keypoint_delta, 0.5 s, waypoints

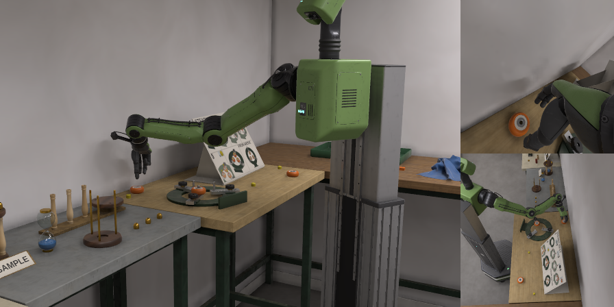R -345 459 2040, 0 100 0, 6 0 100, 69, tips 15 4 125, 24 89 125, 6 89 125, -10 40 66. Base. Camera 537, 0 18 98, 100 -1 0

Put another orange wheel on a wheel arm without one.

R500423500499500496500500505t500500500i500500500m500500500r500501499 B500500500
